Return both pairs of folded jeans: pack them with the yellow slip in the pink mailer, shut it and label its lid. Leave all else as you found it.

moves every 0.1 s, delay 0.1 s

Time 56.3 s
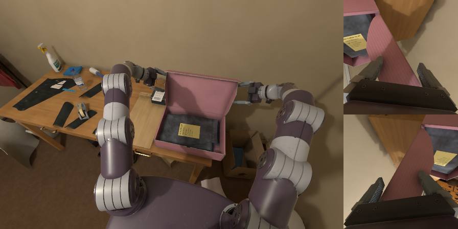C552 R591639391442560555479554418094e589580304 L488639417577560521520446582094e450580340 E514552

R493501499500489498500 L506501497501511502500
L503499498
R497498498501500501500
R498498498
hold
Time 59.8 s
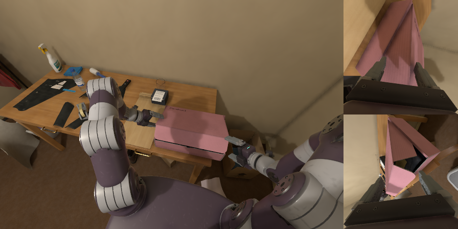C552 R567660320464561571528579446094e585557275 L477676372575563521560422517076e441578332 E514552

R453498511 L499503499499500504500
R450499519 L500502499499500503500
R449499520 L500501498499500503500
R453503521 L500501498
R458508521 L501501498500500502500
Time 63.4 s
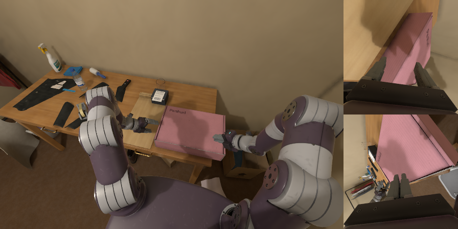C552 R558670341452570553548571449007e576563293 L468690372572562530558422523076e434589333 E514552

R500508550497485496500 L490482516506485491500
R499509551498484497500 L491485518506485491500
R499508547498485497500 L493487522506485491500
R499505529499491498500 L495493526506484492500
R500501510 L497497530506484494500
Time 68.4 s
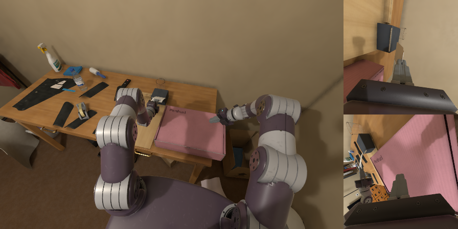C552 R559674370444577531567564463000e574578308 L473673413524530592508405529000e458593336 E514552

L528480461493500501500
L531484463494500502500
L535489465494500502500
L538495467495500501500
L542499469496500501500
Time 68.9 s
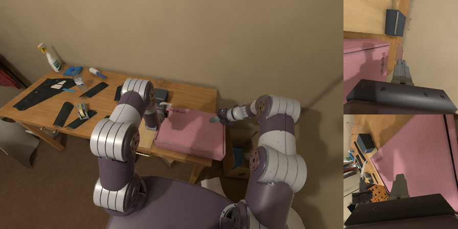C552 R559674370444577531567564463000e574578309 L489665394522542588510409540000e470575326 E514552

L544502471496500501500
L546504471496500501500
L546505472497501500500
L545505471497501500500
L541504473497500501500
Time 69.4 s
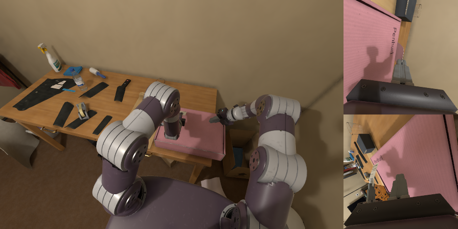C552 R559674370444577531567564463000e574578309 L512667379521548585511412546000e489572317 E514552

L526502483
R499499499 L510501493499501500500
hold
hold
L498499500
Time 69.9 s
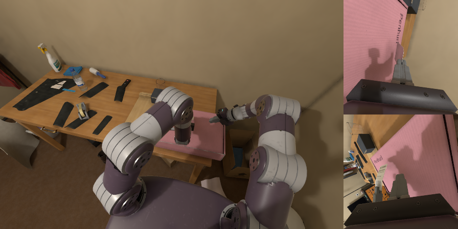C552 R559674370444577531567564463000e574578309 L521669373521550584512413548000e498573311 E514552

hold
R491502502 L499505498
R476507509 L499517496
R465512515 L498524494
R461513516 L497523492
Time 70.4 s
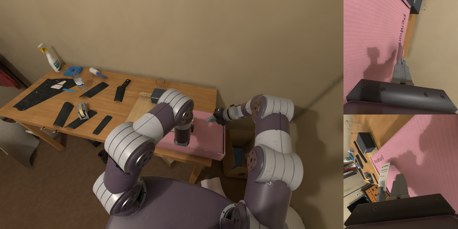C552 R553676373444577531567564463000e571580310 L521673372521550584513413548000e499575312 E514552

R460513516 L496520490e509518504
R461512515 L496519489e510517504
R463512513 L497519490
R466512510 L498519491
R470511508 L499514493
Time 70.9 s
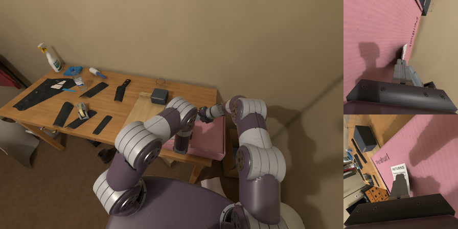C552 R533683382444577531567564463000e559588316 L519684367521550584512413548000e503586314 E514552

R474511506 L499507496
R482512503
R491513501
R497511499500500500500
R499505499
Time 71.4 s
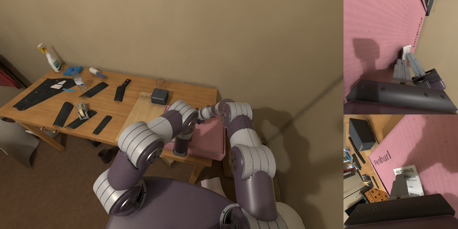C552 R524690384444577531567564463000e553595318 L519687366522550584512413548000e505590314 E514552

hold
hold
R499502499 L499499499500500500520
R499503499 L499499497
R499504499 L497498489
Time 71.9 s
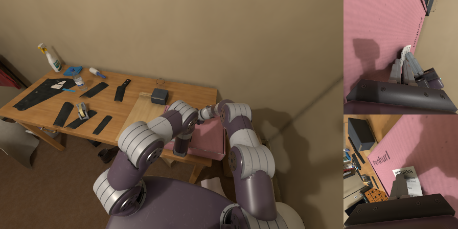C552 R524691385444576531567564463000e552596319 L519687366521550584512413548020e505590314 E514552

L493496483
L483491487500505500500
R499502498 L473486497500510500500
R498497496 L465482505500513500500
R498492492 L460481508500513500500
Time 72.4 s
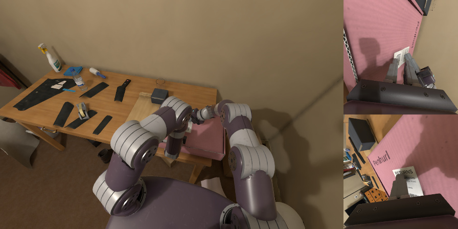C552 R524691385444576531567565463000e552596319 L511683362529550582517413547020e499586316 E514552

R496493482 L455481508500511499500
R495498475 L451482509500509499500
R496505480 L449484511500507500500
R498509490500500500500 L448485512501505500500
R500507497 L448486513500505500500
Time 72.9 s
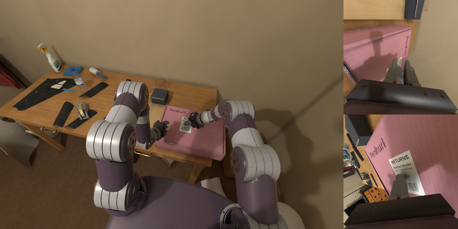C552 R522690377444577531567564463000e552591317 L487674367542550575524414544020e466577326 E514552

R500502498 L448486513500505500500
R500497495 L447487513500505500500
R498492490 L451487511500504500500
R496493481 L469491506
R496498475 L489495501
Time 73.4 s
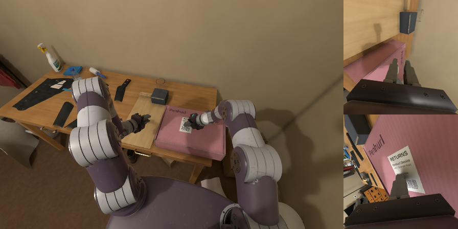C552 R521689374444577531567564463000e552589316 L460668374549550572527413542020e438571322 E514552

R498506480
R499510489
hold
R500502498
R500493498
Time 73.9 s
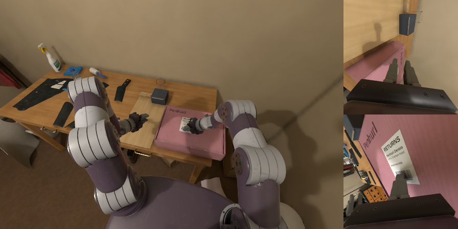C552 R520691368444576532567565463000e550587314 L459667374548550572528413542020e435571322 E514552

R500484497
R500484498
hold
hold
hold
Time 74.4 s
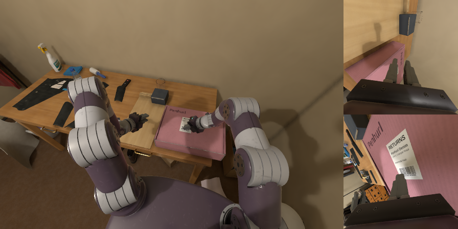C552 R520687367444577531567564463000e551583313 L459667374548550572528413542020e436570322 E514552

hold
hold
L501499498
L501498498
R501499499
hold
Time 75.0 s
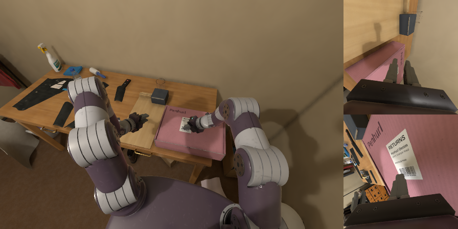C552 R520687367444577531567564463000e551583313 L459667374548550572528413542020e436570322 E514552

hold
R511485494500500500540 L501499499500501500530
R522472490500501500540
R532470487501504501540
R538476485502507502513
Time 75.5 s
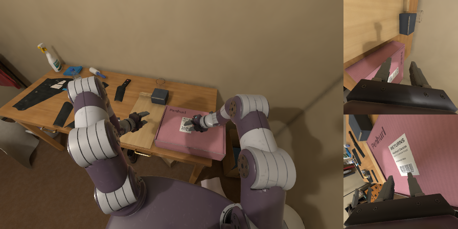C552 R526680364444577532567564462047e553578310 L460667374549550571528413542050e436570321 E514552

R544483483503510503500
R547487481504513503500 L500499499
R549489481504514504500
R549490480504514504500
R550490480504514503500
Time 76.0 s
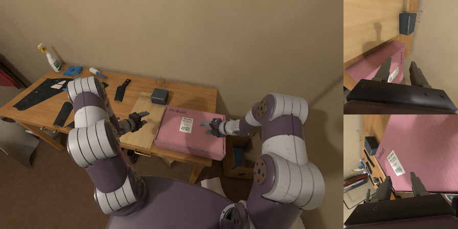C552 R548672355448571548554571454050e567569301 L459667374549550571528413542050e435570322 E514552

R550490480504515503500
R550489480504515504500
R550489480504514504500
R550490480504514503500
R551490480504515503500
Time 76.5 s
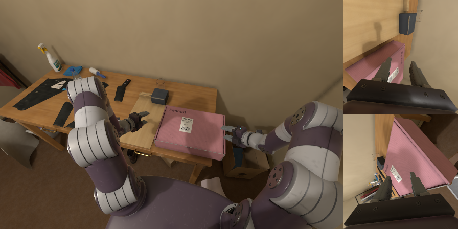C552 R574666344459563566536578448050e582565289 L459667374549550571528413541050e435570322 E514552

R550489480504515503500
R547490481503513503500
R530493487502508502500
R512497495501504501500
hold
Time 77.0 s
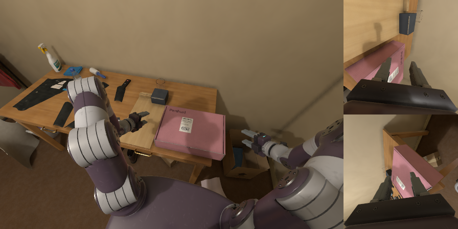C552 R594662336470557576521582447050e592564277 L459667374549550571528413541050e435570322 E514552

hold
hold
hold
hold
hold
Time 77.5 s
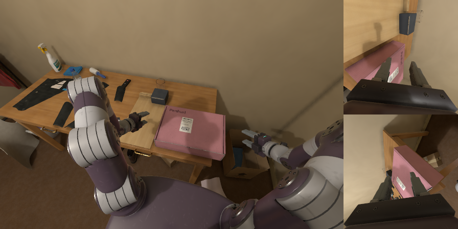C552 R594662336471557577520582446050e593564277 L459667374549550571528413542050e435570322 E514552

hold
hold
hold
hold
hold
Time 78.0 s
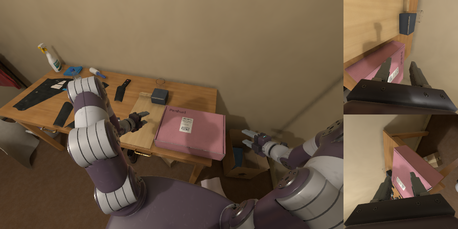C552 R594662336471557577521582446050e593564277 L459667374549550571528413542050e435570322 E514552

done
